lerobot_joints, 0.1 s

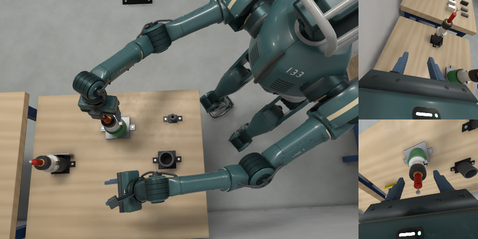R joints 76 18 -38 55 -129 107 153, 634 -212 182, 13 11 -99, -74 67 -3, 75. L joints 76 1 -44 43 -135 58 1, 754 14 209, 67 -37 -64, -48 -88 1, 50. Torso joints 368. Base. Camera 548 103 999, -13 -19 -97, -81 59 0
{"right_j1.pos": 75.7, "right_j2.pos": 17.9, "right_j3.pos": -37.8, "right_j4.pos": 54.6, "right_j5.pos": -129.4, "right_j6.pos": 107.4, "right_j7.pos": 153.0, "right_grip.pos": 68, "left_j1.pos": 76.3, "left_j2.pos": 0.9, "left_j3.pos": -43.6, "left_j4.pos": 43.5, "left_j5.pos": -135.0, "left_j6.pos": 58.1, "left_j7.pos": 0.8, "left_grip.pos": 46, "t1.pos": 367.6, "forward.pos": 0.0, "left.pos": 0.0, "turn_left.pos": 0.0}

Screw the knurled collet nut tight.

{"right_j1.pos": 68.0, "right_j2.pos": 25.1, "right_j3.pos": -31.1, "right_j4.pos": 70.7, "right_j5.pos": -125.8, "right_j6.pos": 105.8, "right_j7.pos": 156.3, "right_grip.pos": 68, "left_j1.pos": 76.3, "left_j2.pos": 0.9, "left_j3.pos": -43.6, "left_j4.pos": 43.5, "left_j5.pos": -135.1, "left_j6.pos": 58.1, "left_j7.pos": 0.8, "left_grip.pos": 46, "t1.pos": 367.5, "forward.pos": 0.0, "left.pos": 0.0, "turn_left.pos": 0.0}
